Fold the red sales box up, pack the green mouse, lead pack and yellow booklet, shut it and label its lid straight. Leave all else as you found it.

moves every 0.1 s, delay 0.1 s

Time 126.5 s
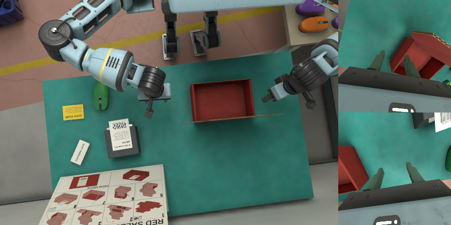C586 R483747278501599487400501495063e411695322 L598736280482597486415478453053e661694343

R445504505504501500500 L520492501507485510500
R445505505504502500506 L518493500508485509504
R445505505504502501500 L512494498508485508500
R445505505504501501508 L508495496507484507500
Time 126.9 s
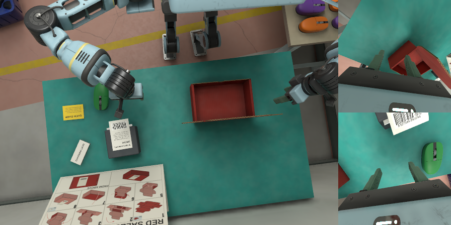C586 R459748280501600493400501497075e399703337 L606732280471595491432473432057e664695347

R445505506504501501500 L504496494507483506500
R448504505504502501500 L502497493508483505504
R459503504503501501500 L501497491508483504500
R473503502502501501500 L502497490507482504500
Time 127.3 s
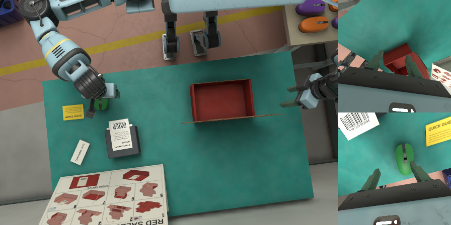C586 R436750283501600499400501499083e393709348 L607730277464593494454477415061e663695345

R487501501 L502498489507482504500e495495495
L502498488508483504504
R500500500500500500500 L501497486508483503500
L501498485508483503500
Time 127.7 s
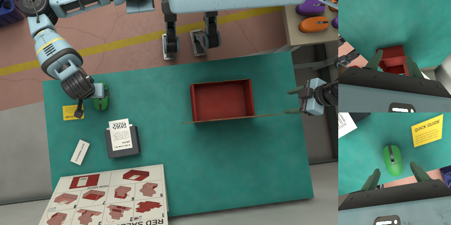C586 R431750283500600500400500499083e393709349 L608729272460592495479486403065e661694343

L501499481508483504500
L500499476508484506500
L495500466507489509500
L489500459504493511500
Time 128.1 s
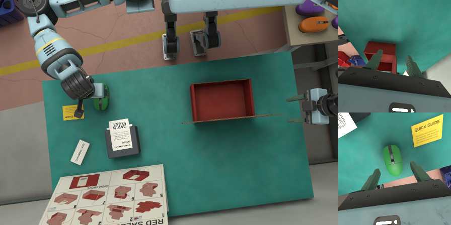C586 R431750283500600500400500499083e393709349 L608728263454589496504497400065e654695335

L486501465502496509500
L487501477500499506500
L492501490499500503500
L497501497
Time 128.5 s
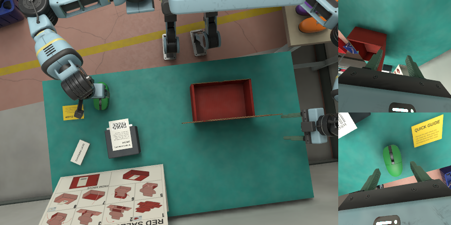C586 R431751283500600500400500499083e393709349 L603728250444583496509501400065e645697326

hold
hold
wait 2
L501499501
R500500501 L501498501
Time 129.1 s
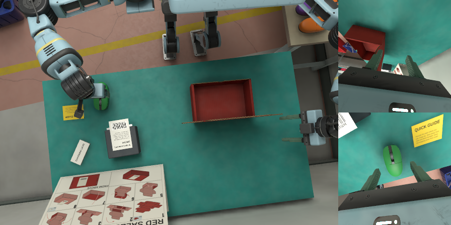C586 R431751283500600500400500499083e393709349 L603728249444583495509500400065e645697326

hold
hold
hold
R502512499500501500494
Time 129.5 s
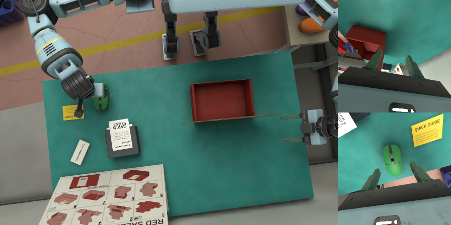C586 R431751283500600500400500499083e393709349 L603727250444583495509500400065e645697326

R503525499500502500500
R502531499500502500496
R501530499
R500525500
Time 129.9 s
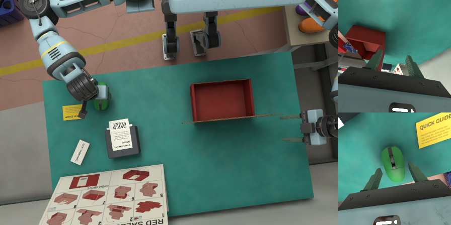C586 R432762283500600500400500502073e393712349 L603727249444583495509500400065e645697326

R500518500
R500510500
hold
hold
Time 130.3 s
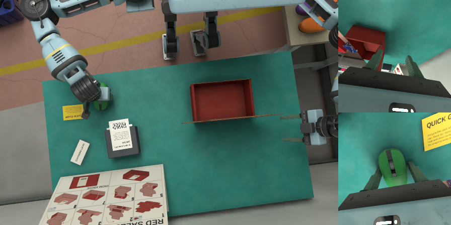C586 R432767283500600500400500502073e392713350 L603727250444583495509500400065e645697326

R500500500500500500494
hold
hold
R500500500500500500494
hold
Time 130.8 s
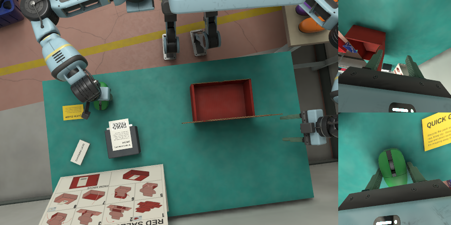C586 R432767283500600500400500502061e392713350 L603727250444583495509500400065e645697326

R500500500500500500494
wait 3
R500500500500500500494
hold
hold
R500490500
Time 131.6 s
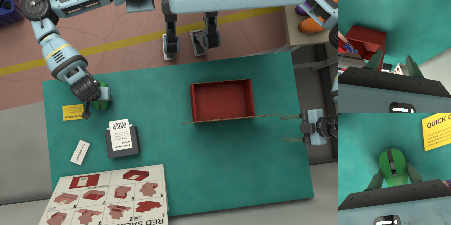C586 R432767283500600500400500502059e392713350 L603727250444583495509500400065e645697326

R503481501e501494498
R519478502e504489491 Le499498500
R536481503500499500500
R548486503
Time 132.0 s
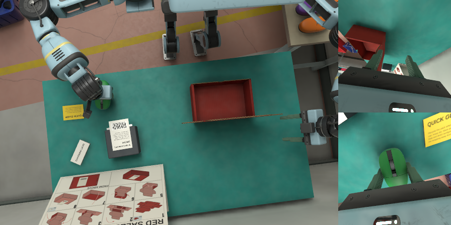C586 R440759284500600500400500501059e394709346 L603728250444583495509500400065e645697326

R553490502500499500500
R555491501500498500500e519483467
R556491500
R556490499500499500500
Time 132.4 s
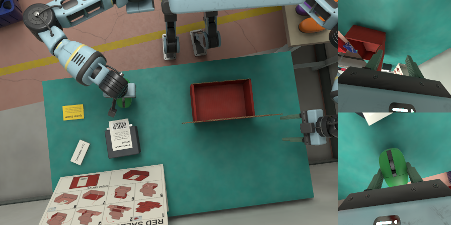C586 R463755284499600500400499499059e402702331 L603728250444583495509500400065e645697326

R555489499500499499500
R554488498500498499500e535482466
R554487498e537482468
R554486499500499500500e541482470
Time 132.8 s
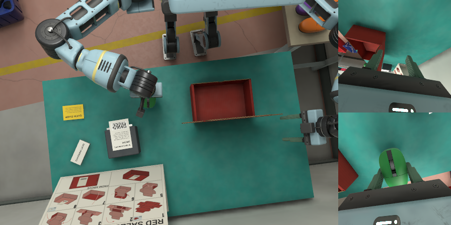C586 R487750284500600500400500497059e417695316 L603727249444583495509500400065e645697326

R554487499500498499500e543484473
R554487499e544486476
R555487500500499500500e547487478
R555488500500499500500e550488481
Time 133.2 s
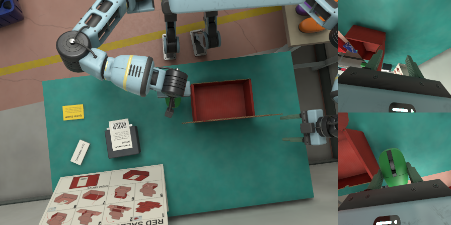C586 R511744283500600500400500495059e437688305 L603727249444583495509500400065e645697326

R554490500e548491485
R554493498500498499500e549493488
R555496497
R556498496
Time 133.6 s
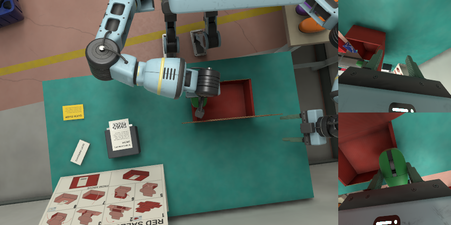C586 R535741282500600500400500493059e460685299 L603727250444583495509500400065e645697326

R555500495499499500500
R555503493
R552505492
R540505492500499499500e541504505
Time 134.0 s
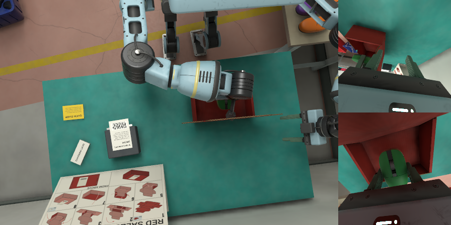C586 R559742280499600500400499492059e484688298 L603727250444583495509500400065e645697326

R526504494e528504504
R512502496e512503502
hold
hold
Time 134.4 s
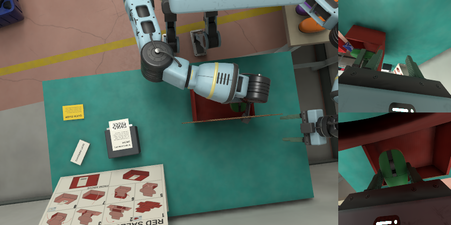C586 R566744278500600500400500492059e491689300 L603727249444583495509500400065e645697326

hold
R500507498
R500517496
R499531496
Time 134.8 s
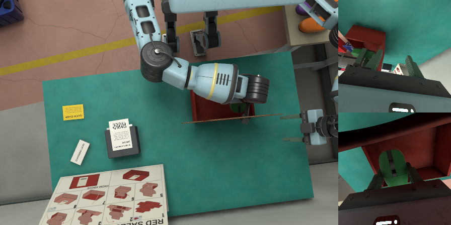C586 R566747277500600500400500492059e491691299 L603727250444583495509500400065e645697326

R499540498
R500541500
R500535500
R501523500
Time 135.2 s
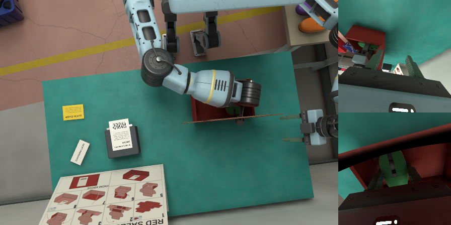C586 R566764277500600500400500492059e491699297 L603727249444583495509500400065e645697326

R500511500500500500515
R500503500
hold
R500500500
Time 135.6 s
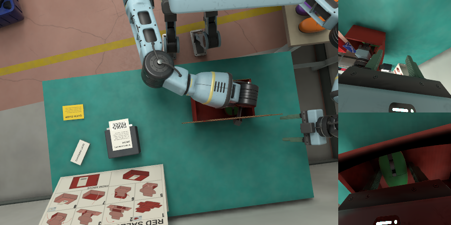C586 R566767277500600500400500492074e491701296 L603727249444583495509500400065e645697326

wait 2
R500490500
R500479501
R500463502e499477505
R498453503
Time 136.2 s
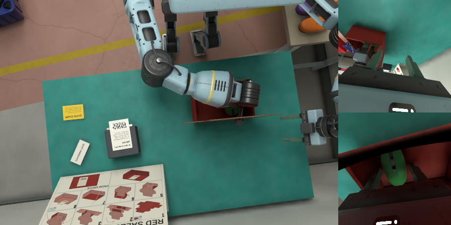C586 R566758277500600500400500491074e491696297 L603728249444583495509500400065e645697326

R490454504499501500500
R478465504498502500500
R463480500497503499500
R451494496496504498496
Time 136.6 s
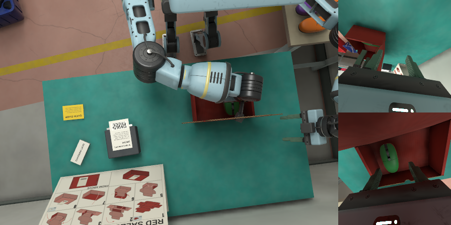C586 R557742278501600497400501494074e481687298 L603727250444583495509500400065e645697326

R445500494495505498500
R444501493495505499500e445494505
R446501490495505499500e447495509
R447502488495505499500
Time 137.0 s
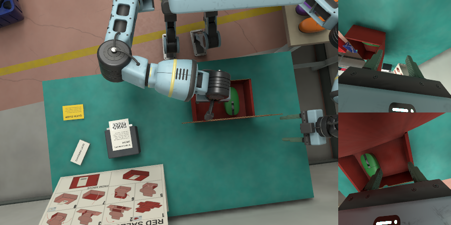C586 R533743275503599489400503501070e456685300 L603727250444583495509500400065e645697326

R447503486495505499500
R447502485495505500500
R447502483495505500500e457505517
R448502481495505500496e461506518
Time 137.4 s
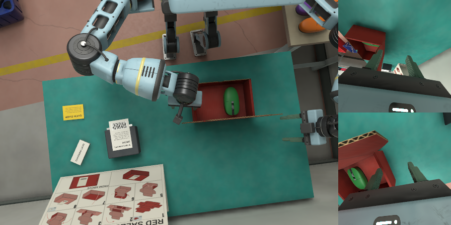C586 R509744269503598481400505509070e435687307 L603727249444583495509500400065e645697326

R449502480496504500500e464509518
R449502479497504500500e467511518
R449501478497505500500e471510518
R449501478497505501500e474509518
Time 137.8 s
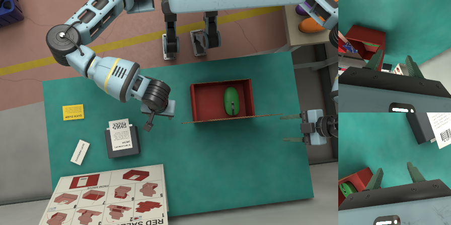C586 R487745260502597475401506515066e420692315 L603728249444583495509500400065e645697326

R449500478497504501500e478507517
R450500478497504501500
R449500478497505501500
R449501478498505501497
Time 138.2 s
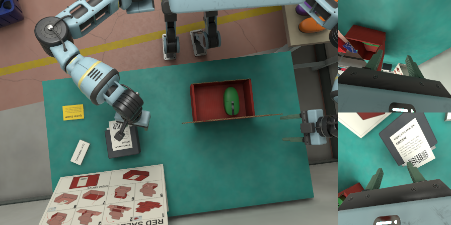C586 R465745250500596471402506521066e412695322 L603727250444583495509500400065e645697326

R449500478499505502500
R450501478499505502500
R450503478498505502500e495503505
R450504478498505502500
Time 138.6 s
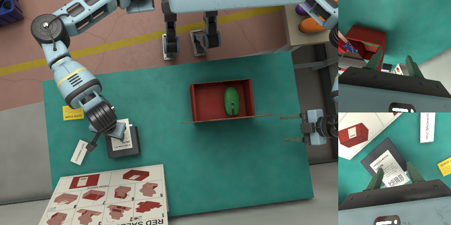C586 R443746240495595470404504528063e408698325 L603728249444583495509500400065e645697326

R450505478499505502500
R450508478499505502500
R451510478499505502500
R454511479499505503500
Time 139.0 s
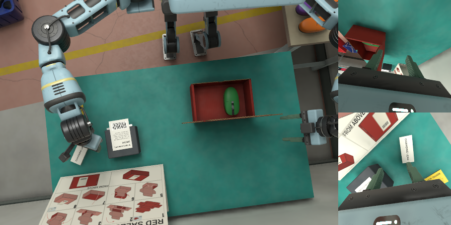C586 R421749231491595469406502535063e409701323 L603727250444583495509500400065e645697326

R465510483499505503500
R478507488
R490504494499501501500
hold
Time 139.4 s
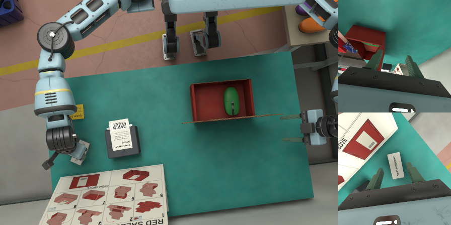C586 R410752226487594469408500539063e411703320 L603727249444583495509500400065e645697326

R500500500
hold
R500501500500500500496
R501508500
R501518500e499504501
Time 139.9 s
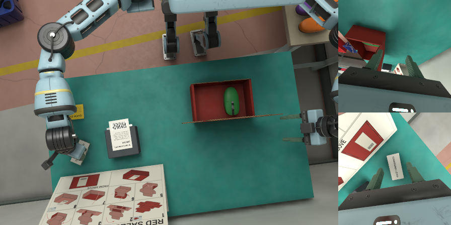C586 R410753226486594469408500539059e411703320 L603727250444583495509500400065e645697326

R500529500e499506500
R500534500500501500500
R500528501
R500516500
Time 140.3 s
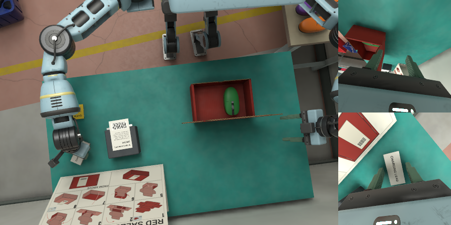C586 R410766226486594469408500540059e411707320 L603728249444583495509500400065e645697326

R500506500
hold
hold
R500500500500500500497
hold
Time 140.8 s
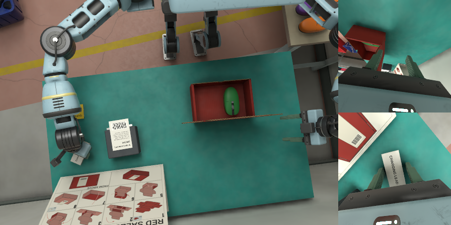C586 R410768226486594469408500540058e411707320 L603727250444583495509500400065e645697326

R500500500500500500497
hold
R500500500500500500497
hold
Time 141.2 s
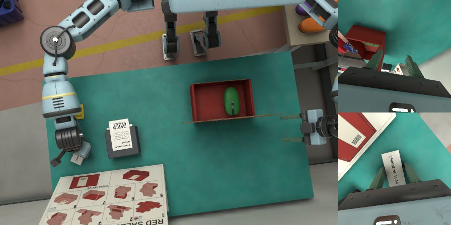C586 R410768226486594469408500540050e411707320 L603727250444583495509500400065e645697326

R500500500500500500497
hold
R500500500500500500497
hold
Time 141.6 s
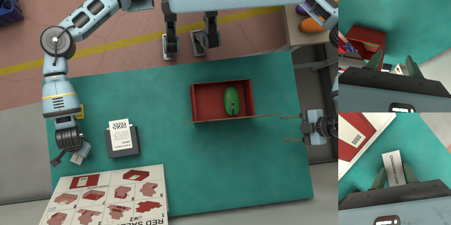C586 R410767226486594469408500540045e411707320 L603727250444583495509500400065e645697326

R500500500500500500497
hold
R500500500500500500497
R500500500500500500497
R500500500500500500497
hold
R500500500500500500497
R500493500
R500482500
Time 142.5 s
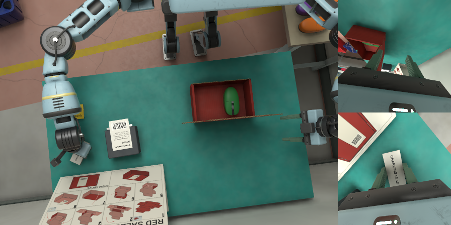C586 R410767226486594469408500540044e411707320 L603727249444583495509500400065e645697326

R506470504500499500500
R516461511499497500500
R526459517499496501500
R534463521499495502500
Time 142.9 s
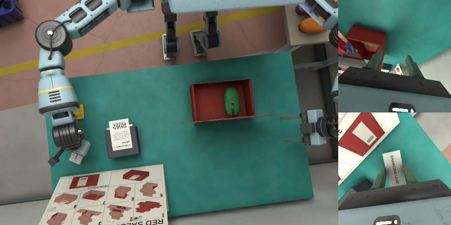C586 R416751230487594467407500537044e408702324 L603727250444583495509500400065e645697326

R541470523499494501500
R545475523499495501500e497487508
R547480523500495501500e500489504
R549485523500494500500e502498498
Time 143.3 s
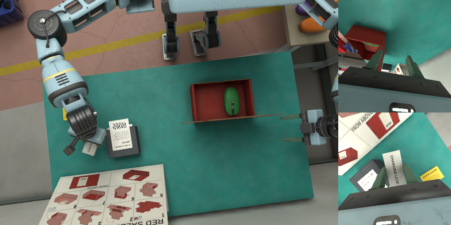C586 R435740240487593464404498529044e406697328 L603727250444583495509500400065e645697326

R550490523500495500500e503500496
R551494523500495500500e506495494
R552497523500495500500e509491492
R551499524500495500500
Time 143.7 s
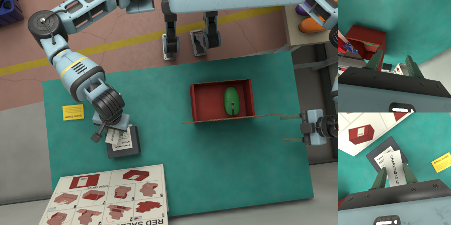C586 R457736250490592463402498522044e409695325 L603727250444583495509500400065e645697326

R551500525500495500500
R551502525500495499500
R551503524501495499500
R551503524501494499500e523488483
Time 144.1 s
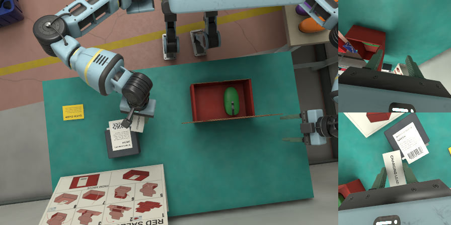C586 R479737261493592462401499514044e415692319 L603727250444583495509500400065e645697326

R551503523500494500500
R551503523500495500500
R552504522501495499500
R552503519501494499500e537490481
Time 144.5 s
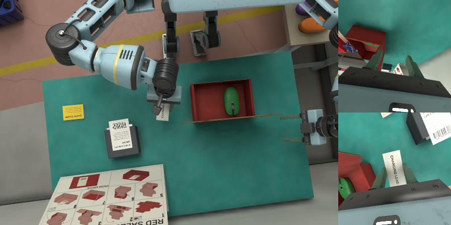C586 R501738271496593462400499506044e428688310 L603727250444583495509500400065e645697326

R553503516501494499500e542489482
R554504513502494499500e545491483
R555505507502494499500
R555506500501494499500
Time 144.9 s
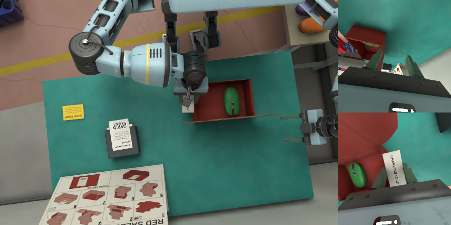C586 R525740276500593464400499498044e448684303 L603727250444583495509500400065e645697326

R549507496501495499500
R536507493501496500500
R522504493501497500500
R509502496
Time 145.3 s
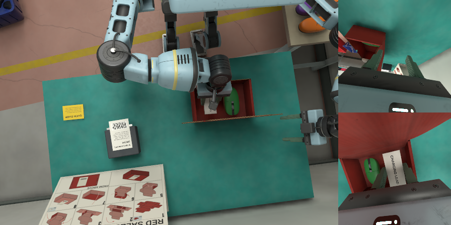C586 R541743274502594466400499491044e463686299 L603727249444583495509500400065e645697326

hold
hold
hold
R504507500
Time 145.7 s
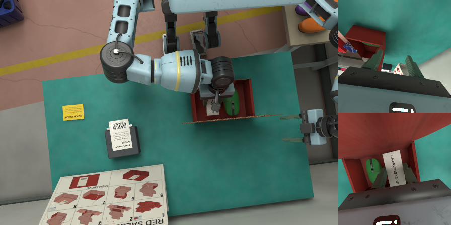C586 R542743274503594466400500491044e463686298 L603727250444583495509500400065e645697326

R508516499
R506531499
R502542500e504518494
R500543500e503517495
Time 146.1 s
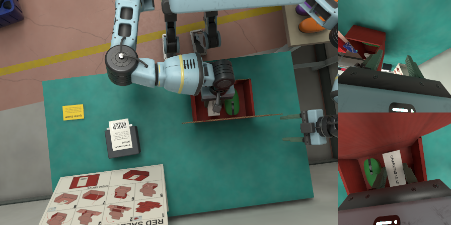C586 R544755273503594466400500491044e466692296 L603728249444583495509500400065e645697326

R500537500
R500524500
R500512500500500500514
hold
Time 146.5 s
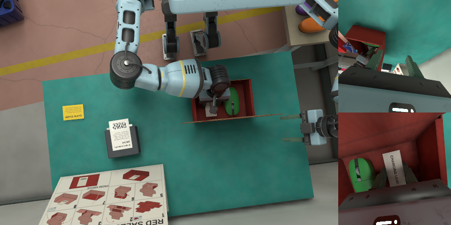C586 R544767273503594466400500491052e467697295 L603727249444583495509500400065e645697326

R500501500
hold
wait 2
R500490500500500500503
R500479501
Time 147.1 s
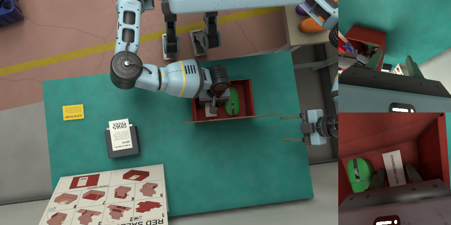C586 R544765274503594466400500491061e467697295 L603728249444583495509500400065e645697326

R500463501
R498453503500501500500
R491454504501503499500
R481464504501505498500
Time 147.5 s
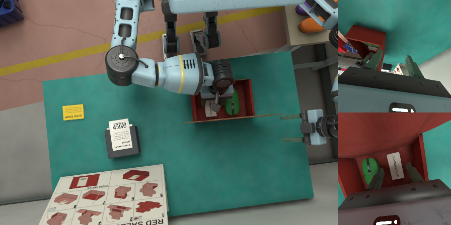C586 R542748275503594466400501493061e464688298 L603727250444583495509500400065e645697326

R465481500502510496500
R451495497504514495504e453499510
R444501497505516495500
R444502498504517495500
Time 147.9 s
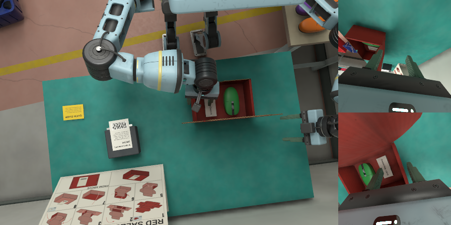C586 R523743274503595470401507512065e445687302 L603727249444583495509500400065e645697326

R445503499505517496500
R445502499505516496504e453509522
R444502499505516496500e454508526
R444502499505517496500
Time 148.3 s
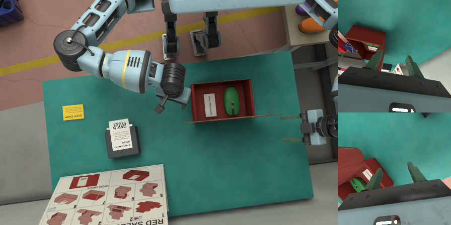C586 R499744274503597476408512537069e424692312 L603728249444583495509500400065e645697326

R445503499504517497500
R445504499504517497503
R445504499505517497500
R445503498505517498500e473510529
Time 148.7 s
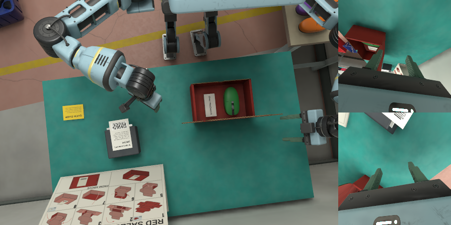C586 R475745273503598482421514560072e408698324 L603727250444583495509500400065e645697326

R445504498504517498500e477508529
R445505497504518498504
R445506497504518498500
R445505496504518499500
